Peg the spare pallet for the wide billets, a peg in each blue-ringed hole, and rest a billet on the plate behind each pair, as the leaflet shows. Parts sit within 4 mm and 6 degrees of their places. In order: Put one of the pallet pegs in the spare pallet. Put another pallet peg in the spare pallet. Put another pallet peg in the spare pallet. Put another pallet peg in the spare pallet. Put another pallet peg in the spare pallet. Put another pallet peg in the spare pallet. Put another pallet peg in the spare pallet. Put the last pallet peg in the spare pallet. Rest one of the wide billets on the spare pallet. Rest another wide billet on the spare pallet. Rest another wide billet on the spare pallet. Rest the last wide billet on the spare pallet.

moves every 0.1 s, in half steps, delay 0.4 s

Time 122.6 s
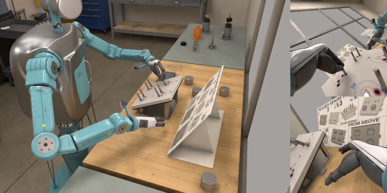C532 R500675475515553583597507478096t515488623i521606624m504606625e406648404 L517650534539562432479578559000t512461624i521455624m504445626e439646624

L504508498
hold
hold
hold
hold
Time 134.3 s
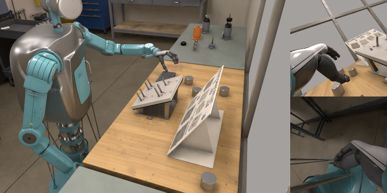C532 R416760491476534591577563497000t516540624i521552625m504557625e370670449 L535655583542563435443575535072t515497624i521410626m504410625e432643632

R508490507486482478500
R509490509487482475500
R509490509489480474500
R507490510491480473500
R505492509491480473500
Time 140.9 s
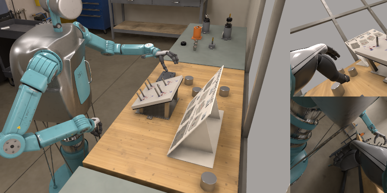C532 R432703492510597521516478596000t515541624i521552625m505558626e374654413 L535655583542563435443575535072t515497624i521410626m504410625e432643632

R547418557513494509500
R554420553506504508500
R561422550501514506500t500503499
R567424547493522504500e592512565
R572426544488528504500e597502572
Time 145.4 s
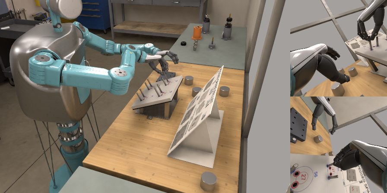C532 R520647544552583479578464551000t516541624i521552625m505558626e467618469 L535655583542563435443575535072t515497624i521410626m504410625e432643632

R506514499
R505514497
R505514497
hold
R502504499
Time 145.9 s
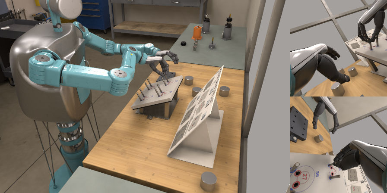C532 R521649544551583479578464551000t516541624i521552625m505558626e467619468 L535655583542563435443575535072t515497624i521410626m504410625e432643632

hold
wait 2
Rt500502499
Rt500501500i500499500m500499500
Rt500499500i500501500m500501500
Rt500499500i500502500m500502500
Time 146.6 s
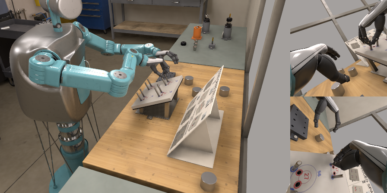C532 R521651543552583479578464551000t516541624i521552625m505558626e467620468 L535655583542563435443575535072t515497624i521410626m504410625e432643632

Rt500498500i500503500m500503500
Rt500497500i500503500m500503500
Rt500494500i500507500m500504500
Ri500507500m500502499
Rt500495500
hold
R500496500t500497500i500503500m500501500
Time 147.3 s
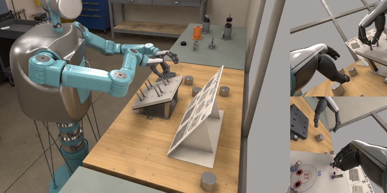C532 R521651543552583479578464551005t515538624i521555625m505561626e467620468 L535655583542563435443575535072t515497624i521410626m504410625e432643632

R496474502
R495450503
R491428505e511460503
R490416503e513438503
R489408501e512426501
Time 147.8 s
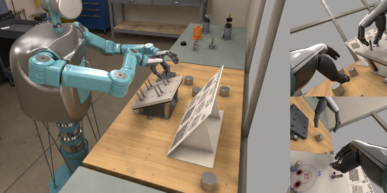C532 R521651543551583479578464551016t515532624i521562625m505563625e467619468 L535655583542563435443575535072t515497624i521410626m504410625e432643632

R487408497503502501500e507434501 L500500500
R484410486506506499500e505450493
R483412471509510500500e504460482
R479424446516514501500e504474464
R476440427522520500500t500496500i500504500m500504500e502488447
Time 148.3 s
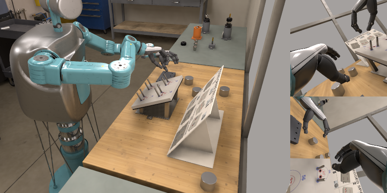C532 R519630544552583479578464550017t515531624i521563625m504563625e470605468 L535655584542563435443575535072t515497624i521410626m504410625e432643632

R475464412526524498500t500490500i500509500m500510500e500504435
R476486405527526500500t500485500i500514500m500515500e497504423
R480500400527526500500t500482500i500517500m500516500e491502412
R484504398527528500500t500481500i500518500m500518500e486510415
R486508397528528502500t500485500i500514500m500514500e480526418
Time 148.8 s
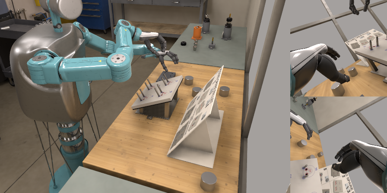C532 R513610532550585485583457535021t515529624i521565625m504565625e470599457 L535655583542563435443575535072t515497624i521410626m504410625e432643632

R490512397528528502500e475534416
R494516395530526501500e466536416
R497518394529526499500e457536412
R501522392527526500500e448534412
R505526392527526500500e440532414
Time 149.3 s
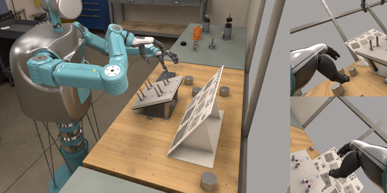C532 R508610506549587496587451502069t515505624i521589625m504589625e466604435 L535655583542563435443575535072t515497624i521410626m504410625e432643632

R510530392527526500500e431530418
R514532392527526500500e424524422
R518534394525524501500e421518428
R521538397524524499500e421520437
R527542399524522499500
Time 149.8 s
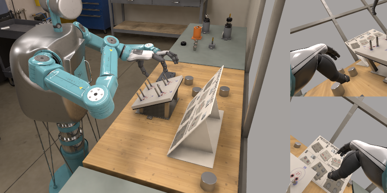C532 R507616478550586507583454470073t515503624i521590625m504591625e450613412 L535655583542563435443575535072t515497624i521410626m504410625e432643632

R530544401522522500500
R534546404522520500500
R538548407521520498500
R539552408520520499500
R540552407520518499500
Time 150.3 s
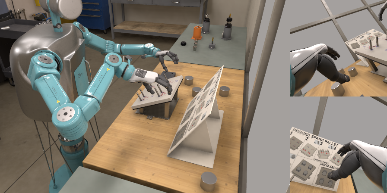C532 R513626450553583516574464443073t515503624i521590625m504591625e430617396 L535655583542563435443575535072t515497624i521410626m504410625e432643632

R541552409520518499500
R542552411520518499500
R542552411520518499500e496504500
R540554412518518500500
R540552412517518498500
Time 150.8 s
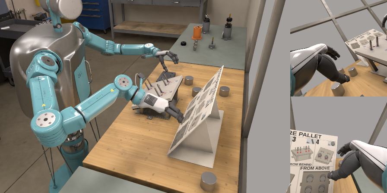C532 R522639426557579522562477425073t515503624i521590625m504591625e419617392 L535655583542563435443575535072t515497624i521410626m504410625e432643632

R542554416517518498500
R543554422518518500500
R540556433515516499500
R534554453511510499500
R529548474506506499500
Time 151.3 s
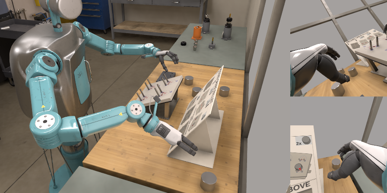C532 R533653402562574526549490413073t515503624i521590625m504591625e421620393 L535655583542563435443575535072t515497624i521410626m504410625e432643632

R518530491
R506512499500502500500
R500500500500502500500
hold
R501500502
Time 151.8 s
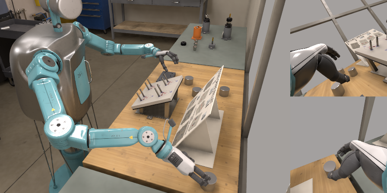C532 R542666388565571528540500408073t515503624i521590625m504591625e428627399 L535655583542563435443574535072t515497624i521410626m504410625e432643632

hold
hold
hold
hold
hold
R515516503
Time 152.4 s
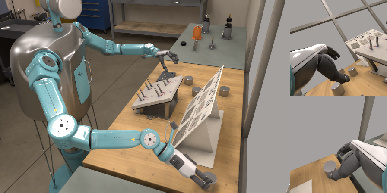C532 R542666388565571528539500408073t515503624i521590625m504591625e428627399 L535655583542563435443575535072t515497624i521410626m504410625e432643632

R530534505t500505500i500496500m500497500
R534546510t500505501m500499500
R530546510t500510501i500494501m500497500
R524542508t500505500i500495500m500496500
R519536506t500509500i500494500m500490500
R511522503t500498500m500489500
Ri500495500m500495500
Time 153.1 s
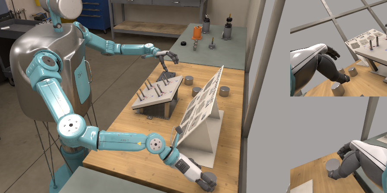C532 R549675390565571528540500408065t515508625i521586625m504589625e436631406 L535655583542563435443574535072t515497624i521410626m504410625e432643632

Rt500499500i500499500
Rt500508499i500496500m500499499
Rt501516498i500492499m500496499
Rt501520497i500489499m500495499
R498494501t501517498m500495499e498492492
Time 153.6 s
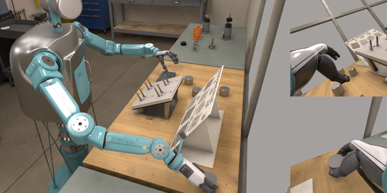C532 R551680390565571528539500408055t515509625i521580625m504580625e439633410 L535655583542563435443575535072t515497624i521410626m504410625e432643632

R496478502t501519497i499487498m500492499
R490454503i499486498
R472432512500498500500
R451420523499496498500t503519497
R432424535498494496500
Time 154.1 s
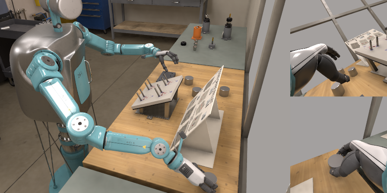C532 R551678391565571527539500408050t514514624i521579625m504579625e439632409 L535655583542563435443574535072t515497624i521410626m504410625e432643632

R419436544497492495500
R414446551497488495500e422454448
R413450554495488496500e427446454
R414456560495486494500e434444464
R420460568496486493500
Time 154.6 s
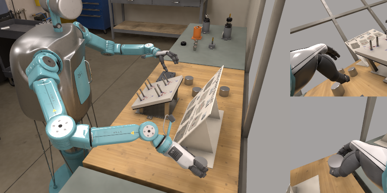C532 R537661398566570528542497409050t515514624i521578625m504579625e423625396 L535655583542563435443575535072t515497624i521410626m504410625e432643632

R433462579496484493500
R445468591494482492500
R462476601493482490500
R476484607495482489500
R489490611495482491500
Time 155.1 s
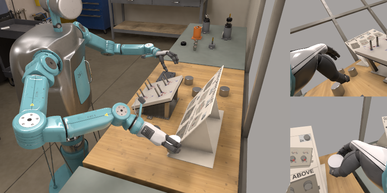C532 R516649415566567533552490415050t515514624i521578625m504579625e407612388 L535655583542563435443575535072t515497624i521410626m504410625e432643632

R495494613494482492500e545558526
R492494612493482490500e549558534
R487494610495484489500e547560539
R480496609495484491500e545560544
R475496609495484491500e543558550
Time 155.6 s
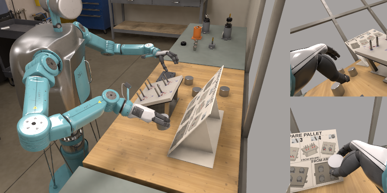C532 R511645444566564539563480425050t515514624i521578625m504579625e413621391 L535655583542563435443574535072t515497624i521410626m504410625e432643632

R470496608495484491500e541556553
R463496604495486491500e539554559
R458496602494486492500e535552565
R456496603495486494500e534550570
R454498602496486493500e532548576
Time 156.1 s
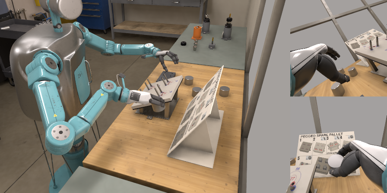C532 R506644473565561545571471436050t515514624i521578625m504578625e425637403 L535655583542563435443574535072t515497624i521410626m504410625e432643632

R454500600496486493500e528544578
R459506595496488493500e521540577
R465514585496488493500e513532570
R478534567497490495500e501526546
R493550544496492497500e491518522
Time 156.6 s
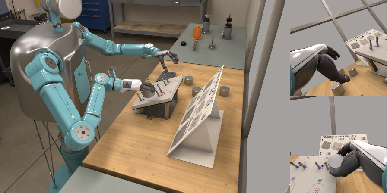C532 R495644500564559550576463447050t515513624i521578625m504578625e434651422 L535655583542563435443574535072t515497624i521410626m504410625e432643632

R507552519e485510501
R513544503e487502491
R509530495e492500488
R504516495
hold
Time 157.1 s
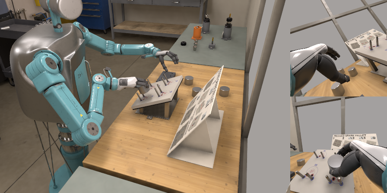C532 R491652516562558553578458454050t515513624i521578625m504578625e435657432 L535655583542563435443574535072t515497624i521410626m504410625e432643632

R502500499
hold
hold
hold
hold
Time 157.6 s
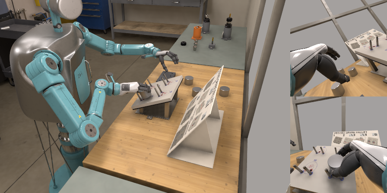C532 R493658515562558553578458454050t515513624i521578625m504578625e433657431 L535655583542563435443575535072t515497624i521410626m504410625e432643632

hold
R500504500497500499500
R502512499
R500514500498500501500
R498512501498500501500t501515498i500491499m500495499
R498506501t500505500i500497500m500498500
Rt500499500i500501500m500501500
Rt500499500i500501500m500501500
Rt500499500i500502500m500502500
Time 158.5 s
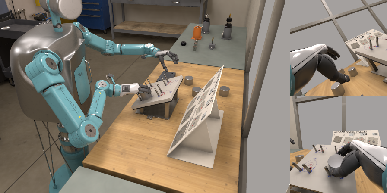C532 R493660515562559552578457455050t515513624i521578625m504578625e432657431 L535655583542563435443575535072t515497624i521410626m504410625e432643632

R500502500t500498500i500502500m500503500
Rt500495500i500506500m500506500
Rt500495500m500506500
Rt500497500
Rt500499500
Rt500501500
Le499508494
